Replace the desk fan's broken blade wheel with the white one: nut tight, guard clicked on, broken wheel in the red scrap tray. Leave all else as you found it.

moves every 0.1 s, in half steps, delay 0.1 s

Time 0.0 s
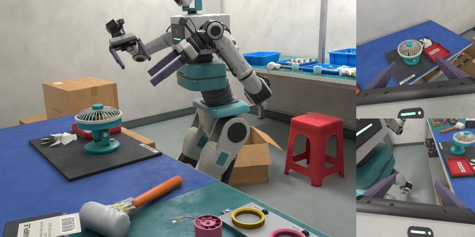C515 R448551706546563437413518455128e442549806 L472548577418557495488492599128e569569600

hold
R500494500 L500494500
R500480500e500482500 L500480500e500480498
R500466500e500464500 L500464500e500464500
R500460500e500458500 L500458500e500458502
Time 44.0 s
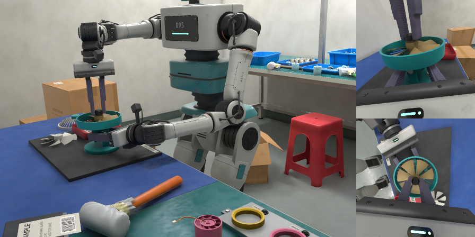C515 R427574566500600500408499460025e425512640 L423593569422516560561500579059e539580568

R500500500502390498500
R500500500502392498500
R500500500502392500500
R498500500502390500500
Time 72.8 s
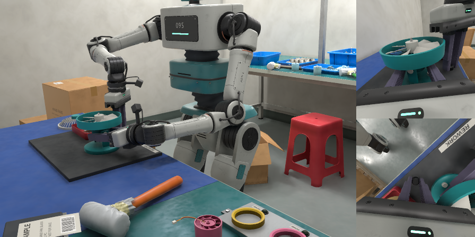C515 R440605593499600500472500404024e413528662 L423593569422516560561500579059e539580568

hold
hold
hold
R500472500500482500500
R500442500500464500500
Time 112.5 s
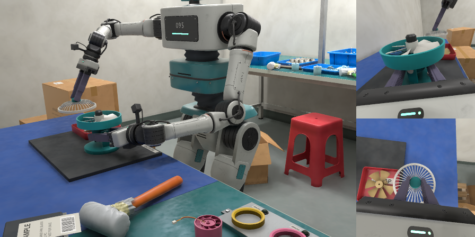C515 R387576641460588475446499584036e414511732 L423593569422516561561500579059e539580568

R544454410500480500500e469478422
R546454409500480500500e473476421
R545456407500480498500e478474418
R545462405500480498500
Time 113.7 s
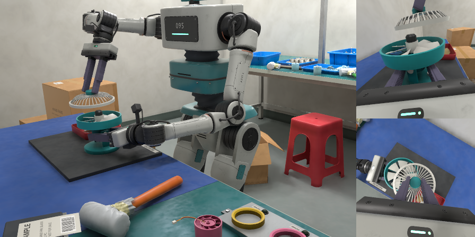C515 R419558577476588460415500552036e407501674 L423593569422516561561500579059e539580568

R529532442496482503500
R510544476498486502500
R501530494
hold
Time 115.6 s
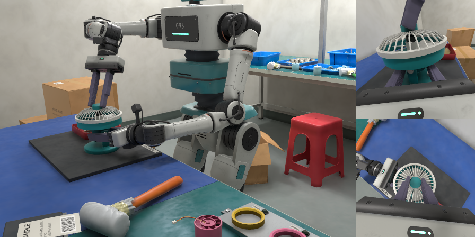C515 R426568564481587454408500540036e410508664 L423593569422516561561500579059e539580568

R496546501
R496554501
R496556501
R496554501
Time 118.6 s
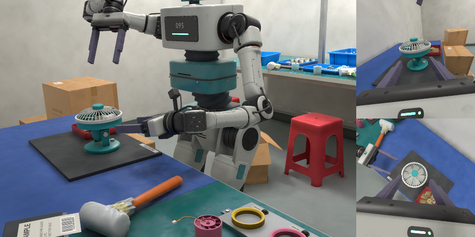C515 R432533580481587455408501540090e410490674 L454578544422518560561499579088e560575556

hold
hold
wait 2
R502500500 L498502502
hold
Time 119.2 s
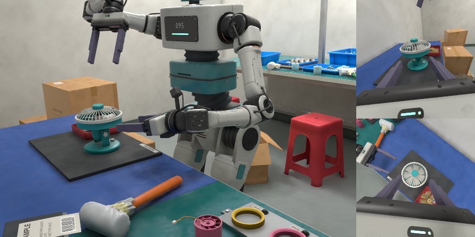C515 R432533580481587455408500540090e410490674 L455578544422517560561499579088e560575556

hold
hold
hold
hold
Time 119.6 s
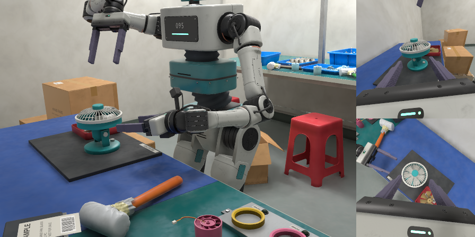C515 R432533580481587455408500540090e410490674 L455578544422517560561499579088e560575556

hold
hold
hold
hold
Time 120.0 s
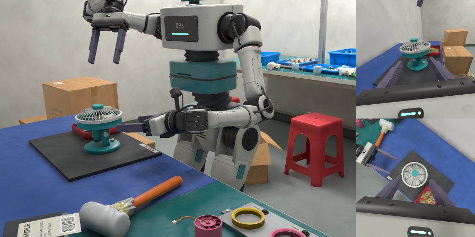C515 R432533580481587455408500540090e410490674 L455578544422517560561499579088e560575556

done
